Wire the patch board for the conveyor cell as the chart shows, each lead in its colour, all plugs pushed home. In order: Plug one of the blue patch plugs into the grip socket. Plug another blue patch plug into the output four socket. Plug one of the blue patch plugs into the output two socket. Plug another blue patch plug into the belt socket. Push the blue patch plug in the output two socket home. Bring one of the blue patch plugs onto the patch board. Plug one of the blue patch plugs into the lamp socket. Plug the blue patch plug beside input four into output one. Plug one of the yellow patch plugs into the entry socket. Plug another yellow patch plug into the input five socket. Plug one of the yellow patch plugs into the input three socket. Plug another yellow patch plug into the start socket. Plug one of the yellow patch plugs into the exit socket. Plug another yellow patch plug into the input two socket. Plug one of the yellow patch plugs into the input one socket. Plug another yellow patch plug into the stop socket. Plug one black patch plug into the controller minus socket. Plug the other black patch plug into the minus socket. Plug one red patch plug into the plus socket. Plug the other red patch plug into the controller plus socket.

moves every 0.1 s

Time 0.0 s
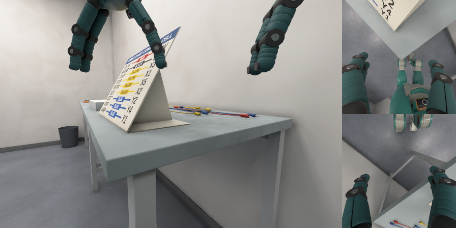C508 R540495286500600500402500518126t500425646i512574647m488574647e612448273 L476489313500600500598500482126t500575645i512426647m488426647e402443304 E510507

hold
R500498500 L500497500e501502502
R500492500e499503505 L500491500e502505505
R500484500e498502507 L500485500501500500500e503502506
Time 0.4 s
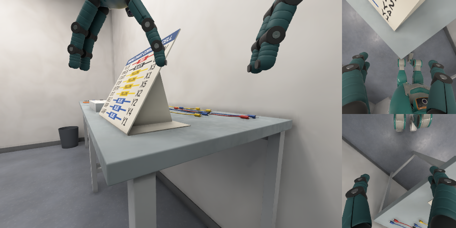C508 R540494286500600500402500518126t500425646i512574647m488574647e612450273 L475488313500600500598500482126t500575645i512426647m488426647e402446305 E510507

R500478500501500500500e497495505 L500479500e504497505
R500475499e496490503 L500474500e504495505
R500476499e497488502 L499475499e504491503
R500477500e497485500 L500477500e503487501
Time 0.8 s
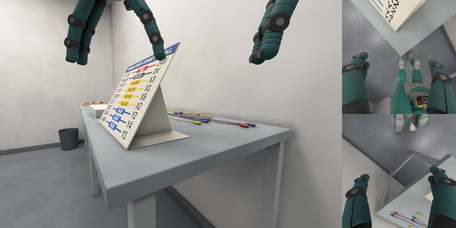C508 R540492285500600501402500517126t500425646i512574647m488574647e610455274 L475486312500600501598500482126t500575645i512426647m488426647e404453306 E510507

R500481500e498485499 L500481500e502487500
R500479500e498484499 L500480500501500500500e502487499
R499482500e498485498 L500482500e501487499
R500481500e498485498 L500481500e502487499
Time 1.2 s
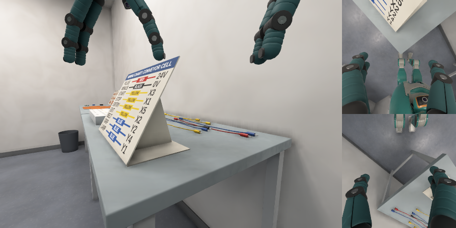C508 R539492284500600501402500517126t500425646i512574647m488574647e609457272 L475486311500600502598500482126t500575645i512426647m488426647e404456304 E510507

R500481500e498485497 L500481500e502486498
R500484500e498488497 L500484500499500500500e502489498
R500488500e499489495 L500488500e501490497
R500495501499500500500e499495497 L500495501499500500500e501496498
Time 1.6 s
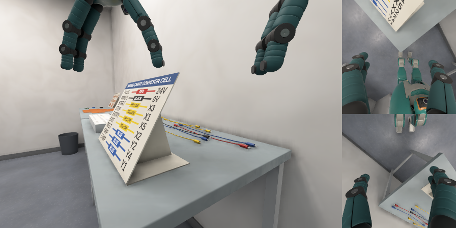C508 R539496282500600501402500517126t500425646i512574647m488574647e608462269 L475490309500600501598500482126t500575645i512426647m488426647e405461302 E510507

R500502501e499503500 L500502501e502504501
L500503501
hold
hold
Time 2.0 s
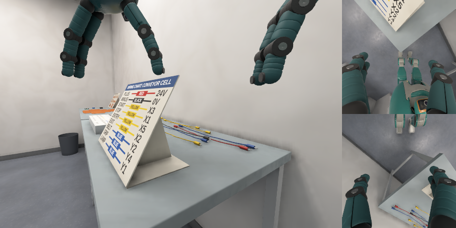C508 R539498283500600500402500517126t500425646i512574647m488574647e608463269 L475492310500600500598500482126t500575645i512426647m488426647e405463302 E510507

hold
hold
hold
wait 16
E495508
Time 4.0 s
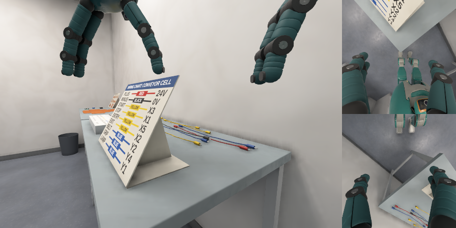C508 R539497283500600500402500517126t500425646i512574647m488574647e608463269 L475491309500600500598500482126t500575645i512426647m488426647e405462302 E510507

E481529
E465552
E458561
E467549
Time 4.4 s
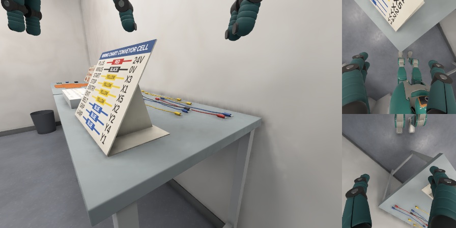C519 R531492287500600500400500504126t500425646i512574647m488574647e601458283 L463486304500600500600500495126t500575645i512426647m488426647e396457287 E502519

hold
hold
hold
hold
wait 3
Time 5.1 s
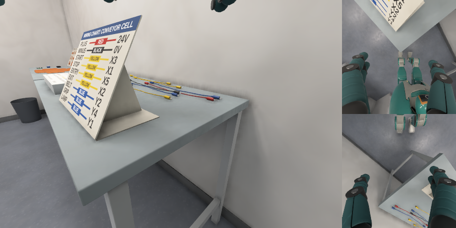C523 R528491288500600500400500499126t500425646i512574647m488574647e599457287 L460485303500600500600500500126t500575645i512426647m488426647e393456283 E500523

B500501499
B500504498
B500507496
B500511494
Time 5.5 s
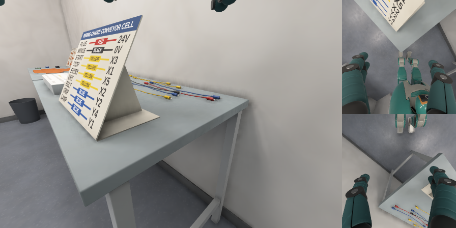C523 R528491288500600500400500499126t500425646i512574647m488574647e599457287 L460485303500600500600500500126t500575645i512426647m488426647e394456283 E500523

B500514493
B500517491
B500520489
B500523487
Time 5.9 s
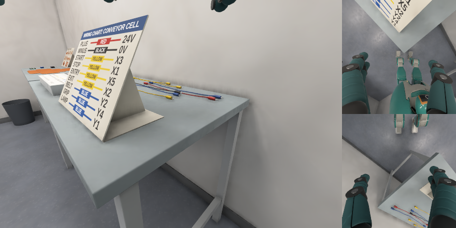C523 R528491288500600500400500499126t500425646i512574647m488574647e599457288 L460485303500600500600500500126t500575645i512426647m488426647e394456282 E500523

B501525486
B501528485
B500530484
B500532482
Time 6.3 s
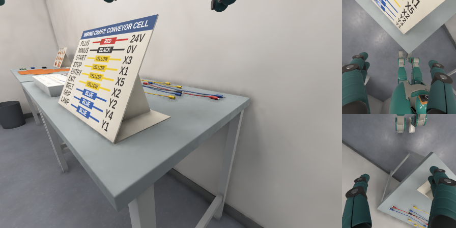C523 R528491288500600500400500499126t500425646i512574647m488574647e600456288 L460485303500600500600500500126t500575645i512426647m488426647e394456282 E500523

B501534481
B501535481
B501536480
B501537479
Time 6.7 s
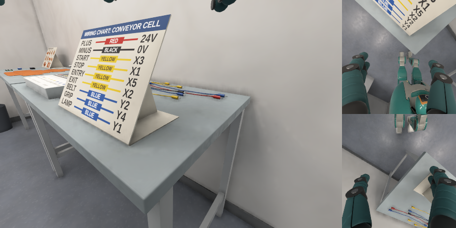C523 R528491288500600500400500499126t500425646i512574647m488574647e600457288 L460485303500600500600500500126t500575645i512426647m488426647e395456282 E500523

L500500500 B500538479
B500538479
B501538479
B501538479
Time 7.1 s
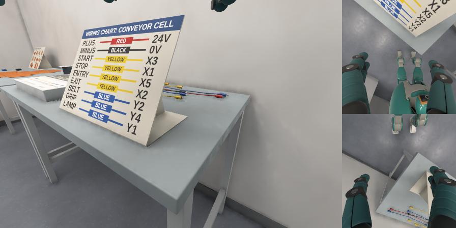C523 R528491288500600500400500499126t500425646i512574647m488574647e600457288 L460485303500600500600500500126t500575645i512426647m488426647e395456282 E500523

B501538480
B501537480
B500535481
B500533481
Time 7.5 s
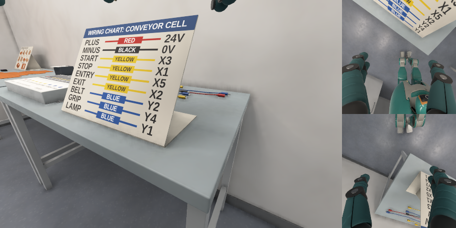C523 R528491288500600500400500499126t500425646i512574647m488574647e600456288 L460485303500600500600500500126t500575645i512426647m488426647e395456282 E500523

B501532482
B501530484
B500528485
B500525486
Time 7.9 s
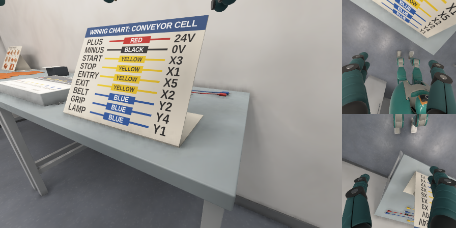C523 R528491288500600500400500499126t500425646i512574647m488574647e600456288 L460485303500600500600500500126t500575645i512426647m488426647e394456282 E500523

B500522487
B500519489
B500517491
B500514493
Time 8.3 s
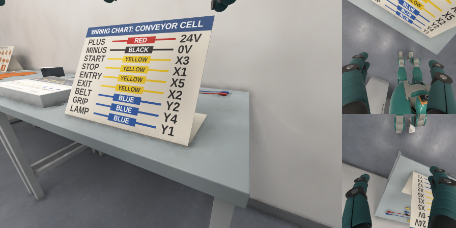C523 R528491288500600500400500499126t500425646i512574647m488574647e599456287 L460485303500600500600500500126t500575645i512426647m488426647e394456282 E500523

B500511494
B500507496
B500503498
B500501500
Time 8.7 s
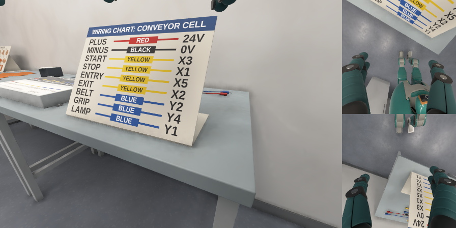C523 R528491288500600500400500499126t500425646i512574647m488574647e599456287 L460485303500600500600500500126t500575645i512426647m488426647e393456283 E500523

B501501500
B501503499
B502505499
B502506499
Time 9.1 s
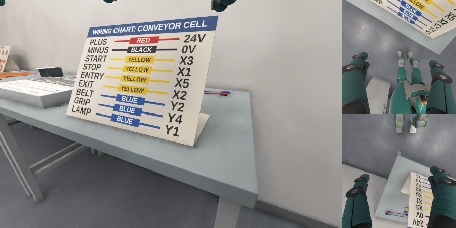C523 R528491288500600500400500499126t500425646i512574647m488574647e599457287 L460485303500600500600500500126t500575645i512426647m488426647e394456283 E500523

B503507498
B503509497
B504510497
B505511498
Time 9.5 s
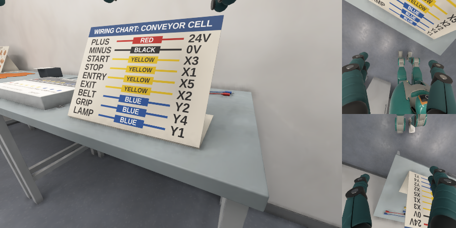C523 R528491288500600500400500499126t500425646i512574647m488574647e599457287 L460485303500600500600500500126t500575645i512426647m488426647e394456283 E500523

B505513497
B505514496
B506516496
B506517496
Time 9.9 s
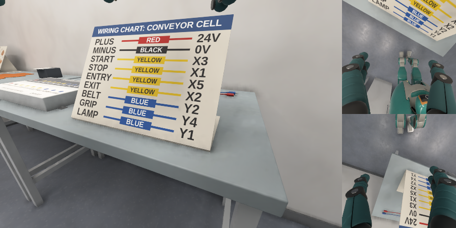C523 R528491288500600500400500499126t500425646i512574647m488574647e599457287 L460485303500600500600500500126t500575645i512426647m488426647e394456282 E500523

B507518496
B508519496
B508521495
B508522494
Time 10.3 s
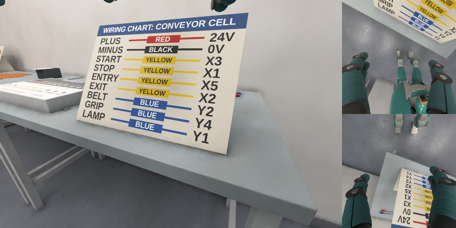C523 R528491288500600500400500499126t500425646i512574647m488574647e599456287 L460485303500600500600500500126t500575645i512426647m488426647e394456282 E500523

B509523494
B510524494
B510525494
B510527494
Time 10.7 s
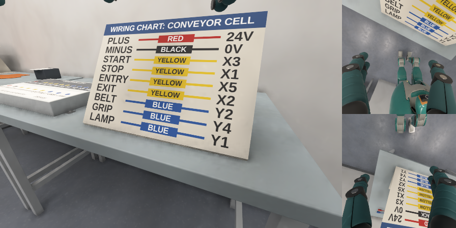C523 R528491288500600500400500499126t500425646i512574647m488574647e600456287 L460485303500600500600500500126t500575645i512426647m488426647e394456282 E500523

B510528494
B511529493
B512530492
B512530492
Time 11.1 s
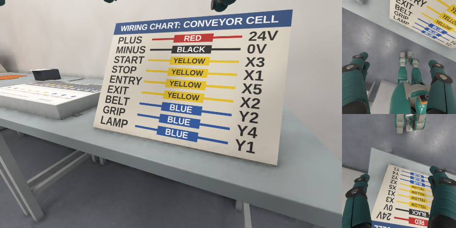C523 R528491288500600500400500499126t500425646i512574647m488574647e600456287 L460485303500600500600500500126t500575645i512426647m488426647e395456282 E500523

B512531493
B513532492
B513533492
B513534492
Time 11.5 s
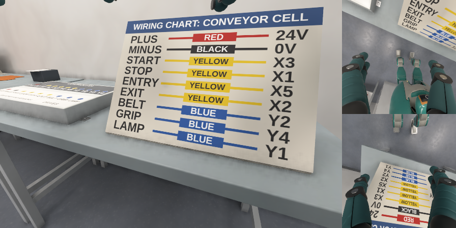C523 R528491288500600500400500499126t500425646i512574647m488574647e600456287 L460485303500600500600500500126t500575645i512426647m488426647e395456282 E500523

B514535492
B514536491
B514537491
B514537491
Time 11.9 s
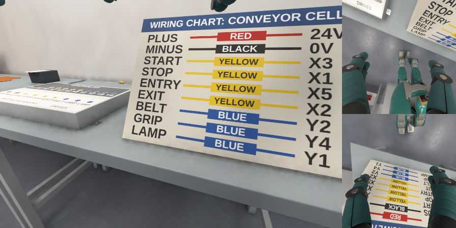C523 R528491288500600500400500499126t500425646i512574647m488574647e600457287 L460485303500600500600500500126t500575645i512426647m488426647e395456282 E500523

B515537491
B515538491
B515538491
B515538490
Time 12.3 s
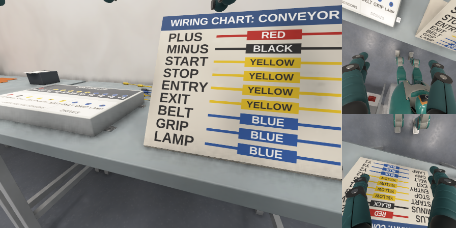C523 R528491288500600500400500499126t500425646i512574647m488574647e600457287 L460485303500600500600500500126t500575645i512426647m488426647e395456282 E500523

B515539490
B515540490
B516540491
B516540491
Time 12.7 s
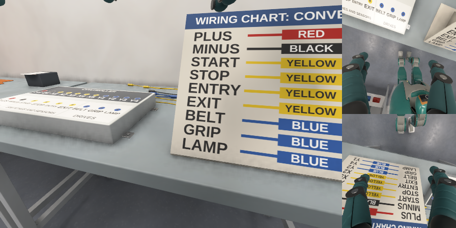C523 R528491288500600500400500499126t500425646i512574647m488574647e601457287 L460485303500600500600500500126t500575645i512426647m488426647e395456282 E500523

B516540490
B515540490
B515540490
B516540490
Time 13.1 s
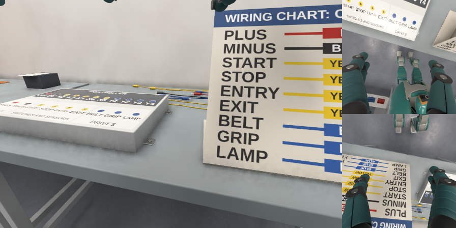C523 R528491288500600500400500499126t500425646i512574647m488574647e600457287 L460485303500600500600500500126t500575645i512426647m488426647e395456282 E500523

R500500500 B516540490
B516540490
B516540490
B515540491
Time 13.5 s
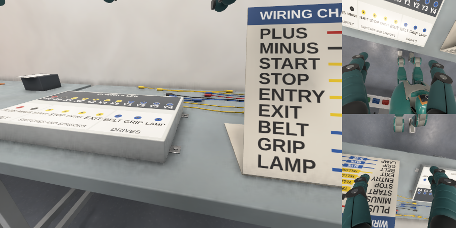C523 R528491288500600500400500499126t500425646i512574647m488574647e601456287 L460485303500600500600500500126t500575645i512426647m488426647e395456282 E500523

B515540491
B515539490
B515539490
B515538491
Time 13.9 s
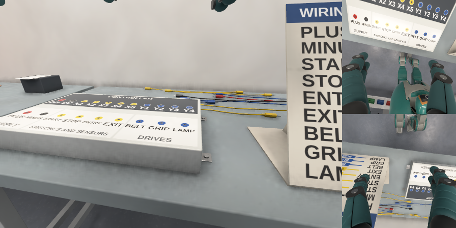C523 R528491288500600500400500499126t500425646i512574647m488574647e600456287 L460485303500600500600500500126t500575645i512426647m488426647e395456282 E500523

B515538491
B515537491
B515537491
B514536491
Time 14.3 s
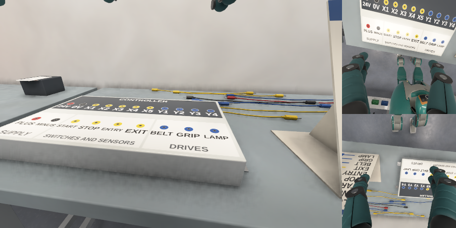C523 R528491288500600500400500499126t500425646i512574647m488574647e600456287 L460485303500600500600500500126t500575645i512426647m488426647e395456282 E500523

B514536491
B514535491
B513534492
B513533492
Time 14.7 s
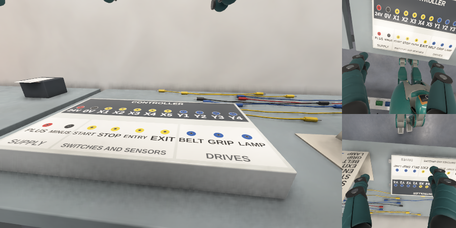C523 R528491288500600500400500499126t500425646i512574647m488574647e600456287 L460485303500600500600500500126t500575645i512426647m488426647e395456282 E500523

B513533492
B512532492
B512531493
B511530493
